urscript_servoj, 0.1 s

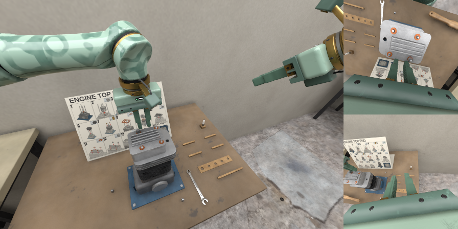R joints 118 72 -76 125 -109 81 0, 494 -235 413, 60 40 -70, 57 -82 2, 22. L joints 118 28 -93 105 -110 110 -118, 458 86 286, 0 0 -100, -36 93 0, 15. Torso joints 263. Base. Head 0 41. Camera 182 0 566, 75 0 -66, 0 -100 0
servoj([2.0536, 1.2481, -1.3261, 2.1760, -1.9066, 1.4200, -0.0037]) # right
rq_move(204) # right
servoj([2.0554, 0.4810, -1.6314, 1.8333, -1.9179, 1.9189, -2.0523]) # left
rq_move(220) # left
set_torso([0.263])
set_base([0.000, 0.000, 0.0000])
set_head([0.0012, 0.7219])

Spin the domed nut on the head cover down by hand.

servoj([2.0522, 1.2531, -1.3259, 2.1818, -1.9062, 1.4176, -0.0019]) # right
servoj([2.0360, 0.4829, -1.5990, 1.8777, -1.9395, 1.9412, -2.0148]) # left
set_torso([0.265])
set_base([0.000, 0.000, -0.0004])
